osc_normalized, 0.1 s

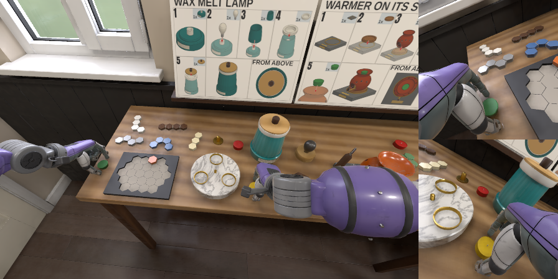R 389 -143 217, 4 11 -99, 98 -19 2, 34, tips 15 13 124, 15 81 125, 6 44 75, -10 40 66. L 478 367 216, 1 -24 -97, -100 4 -2, 31, tips 15 -15 124, 15 -79 125, 6 -44 75, -10 -40 66. Base. Head 0 48. Camera 120 0 738, 67 0 -74, 0 -100 0

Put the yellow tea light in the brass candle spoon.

[0.000, 0.000, 0.000, 0.000, 0.000, 0.000, 0.44, 0.000, 0.013, 0.000, 0.000, -0.012, 0.000, 0.000, 0.000, 0.000, 0.000, 0.000, 0.000, 0.000, 0.000, 0.000, 0.000, 0.000, 0.000, 0.48, 0.000, -0.012, 0.000, 0.000, 0.019, 0.000, 0.000, 0.000, 0.000, 0.000, 0.000, 0.000, 0.000, 0.000, 0.000, 0.000, 0.000]
